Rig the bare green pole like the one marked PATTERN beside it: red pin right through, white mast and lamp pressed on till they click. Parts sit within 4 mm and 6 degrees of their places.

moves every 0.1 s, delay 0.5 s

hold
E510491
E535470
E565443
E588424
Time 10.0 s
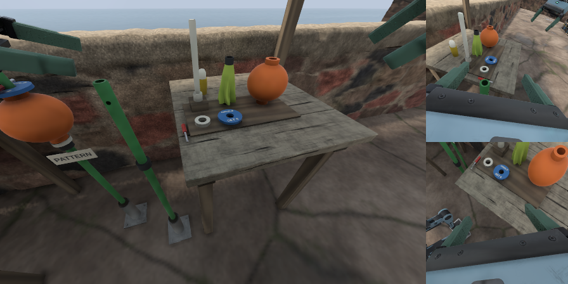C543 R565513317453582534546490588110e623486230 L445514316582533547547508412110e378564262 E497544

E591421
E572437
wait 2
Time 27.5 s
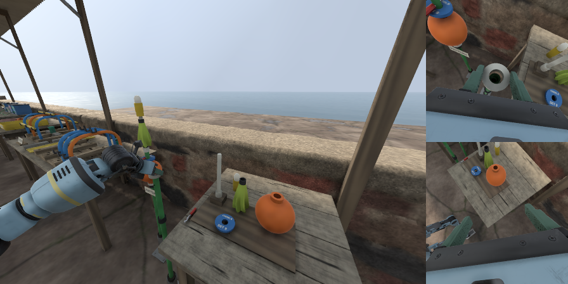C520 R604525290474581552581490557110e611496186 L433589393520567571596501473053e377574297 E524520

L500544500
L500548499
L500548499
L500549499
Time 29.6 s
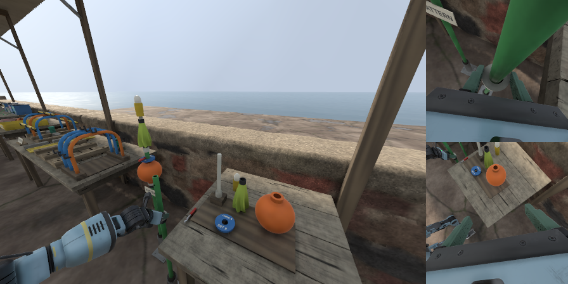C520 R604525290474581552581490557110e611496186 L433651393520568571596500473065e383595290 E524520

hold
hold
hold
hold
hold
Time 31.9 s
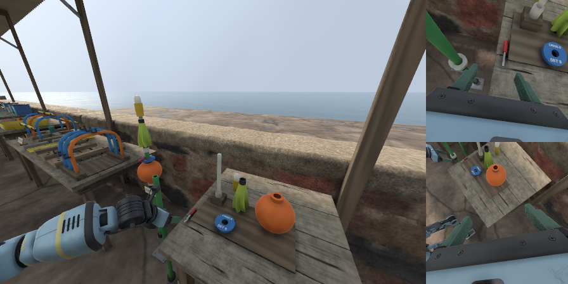C520 R604525290474582552581490557110e612496186 L463621366537573557583501445076e377586291 E524520

L552480496500512499500
L552481497500512499500
L552481498501512498500
L552482498501512498500
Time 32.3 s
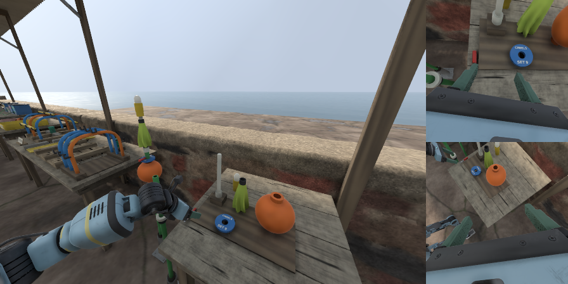C520 R604525290474582552581490557110e611496186 L483613364546574549573500432076e392592301 E524520

L552482498501511498500
L552483499502511498500
L552484500502511497500
L553486500502510497500
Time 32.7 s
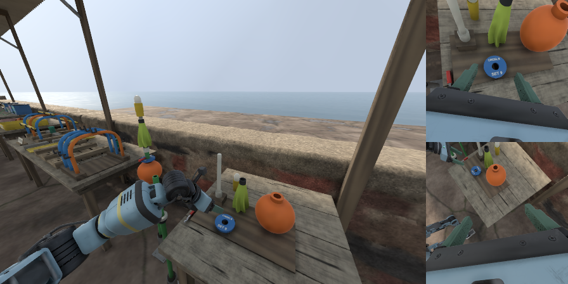C520 R604525290474582552581490557110e611496186 L509604363557573539557499418076e411593310 E524520

L553487501502509497500
L552490502502508497500
L548492503502507498500
L538497503501504499500
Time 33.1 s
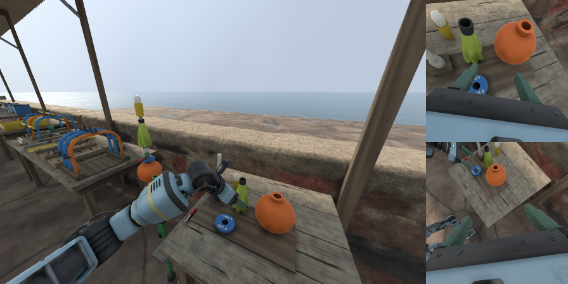C520 R604525290474582552581490557110e611496186 L532597363565570530542499409076e430590316 E524520

L526500503500502499500
L513501503
hold
hold
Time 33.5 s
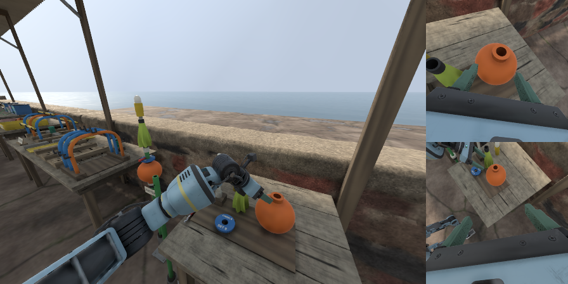C520 R604525290474582552581490557110e611496186 L554593363570567523531500405076e450584317 E524520

hold
L504508505
L508516509500499500500
L511518509
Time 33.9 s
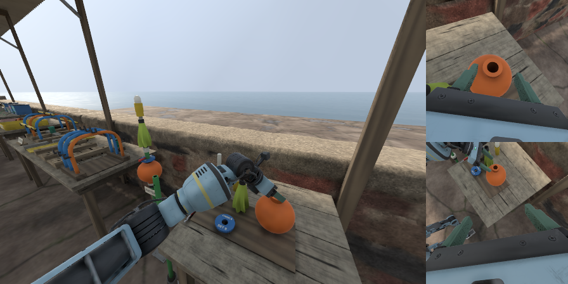C520 R604525290474582552581490557110e611496186 L559593364571567522530500405076e457582317 E524520

L512516507
L510513505
L508510503
L504505502
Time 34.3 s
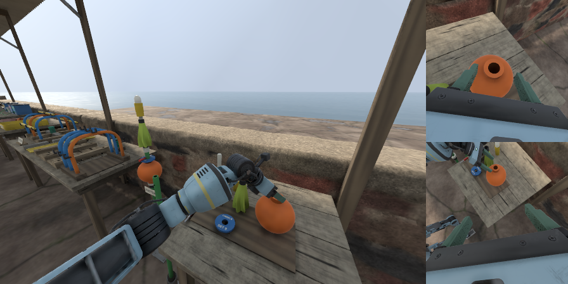C520 R604525290474581552581490557110e611496186 L561596366571567523531500405076e459582316 E524520

L502501500
hold
L500500500500500501460
L499500500500500501460
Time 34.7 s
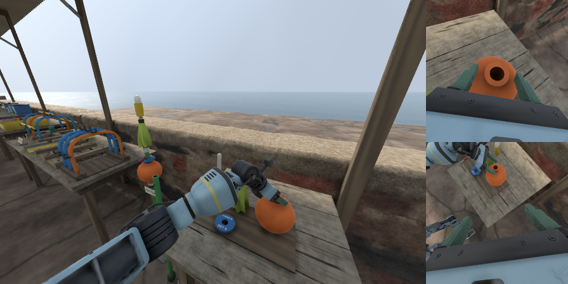C520 R604525290474582552581490557110e611496186 L565603369571567523531500405076e464582314 E524520

L500500500500500500460
L500501500500500500460
L500501500500500500490
L500501500500500500490
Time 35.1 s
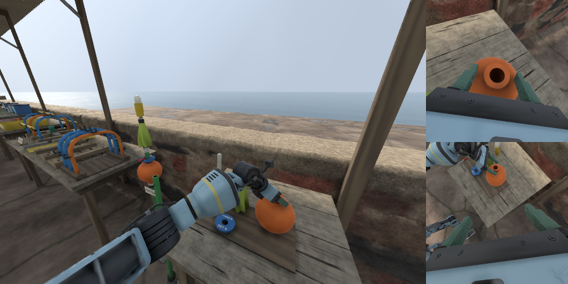C520 R604525290474582552581490557110e611496186 L565602369570567523531500405063e464582314 E524520

L500501500500500500490
hold
hold
L500489501
L500477501
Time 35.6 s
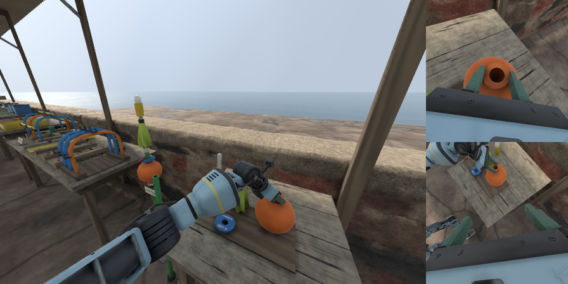C520 R604525290474581552581490557110e611496186 L565602369570567523531500405048e464582314 E524520

L501466500
L500464499
L498463499
L494460500500499499500
L484457500500496500500
L474455500499493501500
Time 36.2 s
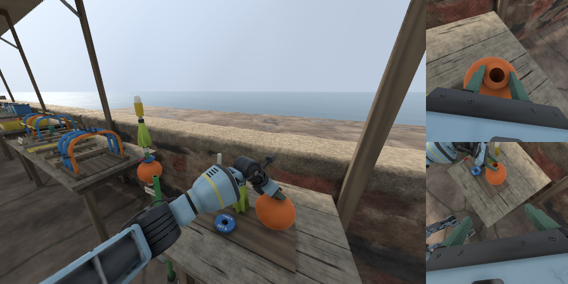C520 R604525290474582552581490557110e611496186 L565593369570567523531500405048e465578315 E524520

L463459499499490502500
L456466499499488502500
L451472500499487502500
L449477500499486502500
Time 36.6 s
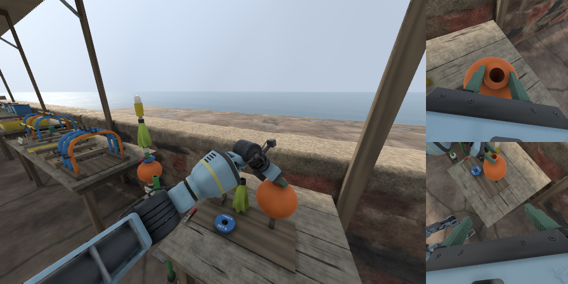C520 R604525290474581552581490557110e611496186 L560575368569568526535500406048e463570318 E524520

L447481499499486501500
L446483499500486500500e466501503
L444485500500486500500
L444487501500487500500
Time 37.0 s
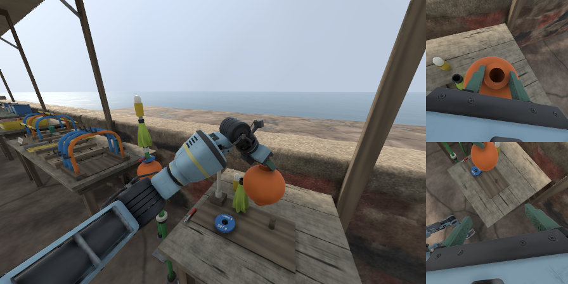C520 R604525290474581552581490557110e611496186 L541561368561571536552500414048e451565322 E524520

L444488501501487500500
L443490500501487500500
L443491501501487499500
L443491502502487499500
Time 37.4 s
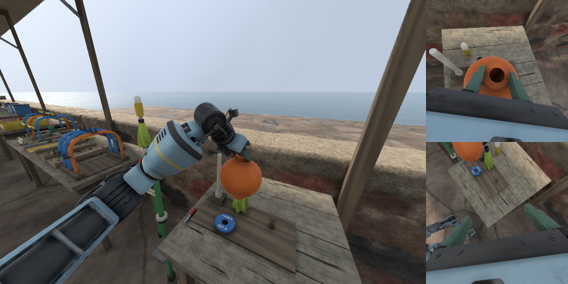C520 R604525290474581552581490557110e611496186 L520555368552571547567500425048e435564324 E524520

L443491502502488499500
L444491502502490498500
L446490503502491498500
L449490503502493499500
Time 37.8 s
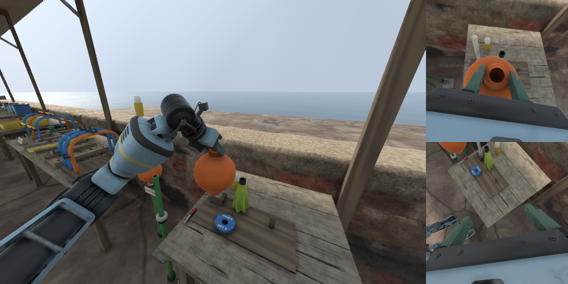C520 R604525290474581552581490557110e611496186 L493550368541570558581500442048e418564322 E524520

L460491503501495499500
L473493503
L487496502
L496498501
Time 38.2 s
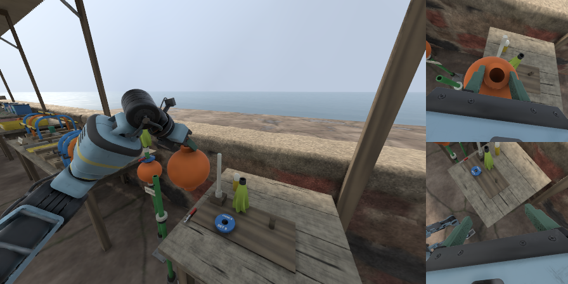C520 R604525290474581552581490557110e611496186 L471546369534568565588500453048e401564316 E524520

hold
hold
L490499508
L479500518
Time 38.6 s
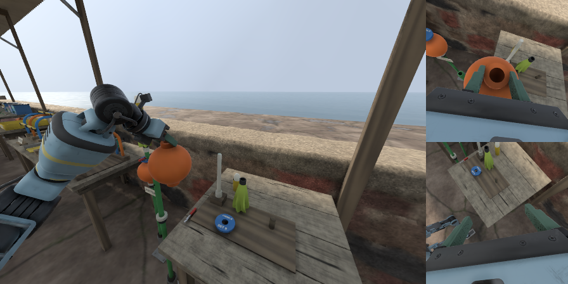C520 R604525290474581552581490557110e612496186 L459544370532567567590499457048e393562312 E524520

L471500525
L467500528500500501500
L466501529
L467503528
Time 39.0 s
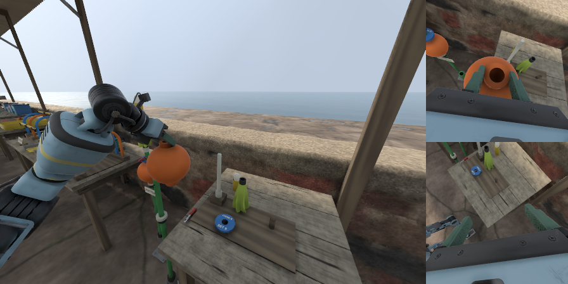C520 R604525290474581552581490557110e611496186 L456544373532567567590500457048e392562312 E524520

L471505524
L476507519
L487509511
L496509503
